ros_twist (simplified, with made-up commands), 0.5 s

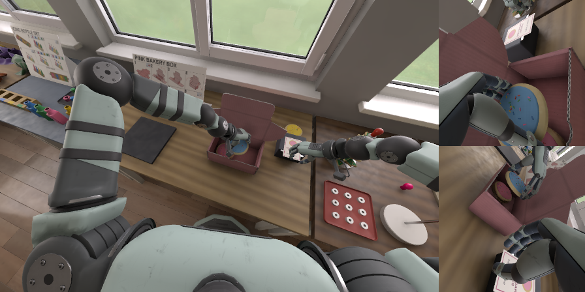R 425 -271 131, 3 2 -100, 47 88 3, 26, tips 12 20 105, 18 58 105, 3 59 105, -11 59 102. L 470 -36 114, 0 -1 -100, -58 82 -1, 81, tips 12 12 103, 17 -88 104, 3 -90 105, -10 -87 102. Base. Head 7 58. Camera 123 7 662, 52 7 -85, 12 -99 0

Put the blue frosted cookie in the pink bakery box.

right_twist: {linear: {x: 0.000, y: -0.001, z: 0.000}, angular: {x: 0.00, y: 0.00, z: 0.00}}
right_gripper: {position: 0.027}
right_thumb: {thumb_x: 0.000, thumb_y: 0.000, thumb_z: 0.000}
right_index: {index_x: 0.000, index_y: 0.000, index_z: 0.000}
right_middle: {middle_x: 0.000, middle_y: 0.000, middle_z: 0.000}
right_ring: {ring_x: 0.000, ring_y: 0.000, ring_z: 0.000}
left_twist: {linear: {x: -0.009, y: -0.078, z: -0.050}, angular: {x: -0.01, y: 0.00, z: -0.02}}
left_gripper: {position: 0.074}
left_thumb: {thumb_x: 0.000, thumb_y: 0.000, thumb_z: 0.000}
left_index: {index_x: 0.000, index_y: 0.000, index_z: 0.000}
left_middle: {middle_x: 0.000, middle_y: 0.000, middle_z: 0.000}
left_ring: {ring_x: 0.000, ring_y: 0.000, ring_z: 0.000}
cmd_vel: {linear: {x: 0.000, y: 0.000}, angular: {z: 0.000}}
head: {pan: 0.00, tilt: 0.00}
